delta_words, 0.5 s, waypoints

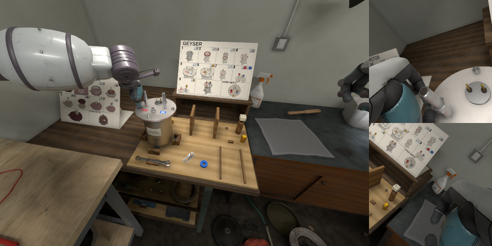R 472 211 329, -1 100 0, -1 0 100, 11, tips 24 36 133, 26 80 136, 9 54 93. L -216 358 560, -1 100 0, 41 0 -91, 1, tips 24 -40 133, 28 -69 135, 9 -54 82. Base. Head 11 40. Camera 582, 0 64 77, 100 0 0

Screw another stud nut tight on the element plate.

R right 0 open 1t500500500m500500499 L right 1 down 1 away 1 cw 14 close 1t501491496i501509495m500499496 B500500500
